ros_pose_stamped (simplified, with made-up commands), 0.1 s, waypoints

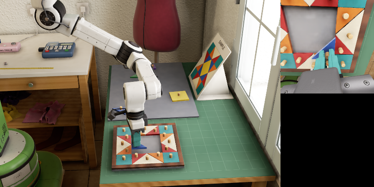R 665 -387 799, 0 0 -100, 20 -98 0, 11. Base. Camera 653 -1467 1652, 3 86 -51, 100 -5 -3
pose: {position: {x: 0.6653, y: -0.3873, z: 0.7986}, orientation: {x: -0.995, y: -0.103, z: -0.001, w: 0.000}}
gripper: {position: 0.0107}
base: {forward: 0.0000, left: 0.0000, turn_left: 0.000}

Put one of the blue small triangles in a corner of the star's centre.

pose: {position: {x: 0.6653, y: -0.3872, z: 0.7964}, orientation: {x: -0.995, y: -0.102, z: 0.002, w: 0.002}}
gripper: {position: 0.0000}
base: {forward: -0.0001, left: -0.0003, turn_left: 0.000}
